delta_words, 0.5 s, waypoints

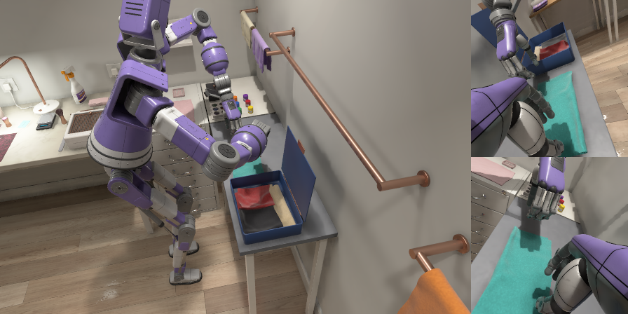R 15 935 1099, -11 99 -1, 9 2 100, 36, tips 15 22 124, 21 72 125, 4 73 125, -12 73 122. L -81 930 1273, -7 100 -1, -50 -3 87, 36, tips 15 -21 125, 21 -72 125, 4 -72 125, -13 -72 121. Base. Camera 1757, -4 65 76, 100 6 0

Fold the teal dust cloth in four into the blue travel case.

R right 1 down 55 away 72 tipaway 2 ccw 17 tipright 1 close 1t500500500i500500501 L right 13 down 58 near 92 cw 18 tipright 6 close 1t500500500i500499500m500501500r501501500 B500500500
